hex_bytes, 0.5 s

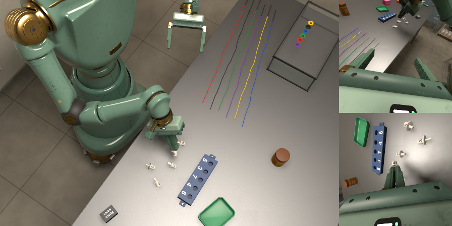R 61 1302 477, 31 85 -43, -90 41 14, 4. L 101 1251 848, -9 48 -87, -99 1 10, 110. Camera 1376, 3 91 42, 100 -3 0

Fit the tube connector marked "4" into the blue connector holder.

94B68890173570DC74FF5800800800800800800000
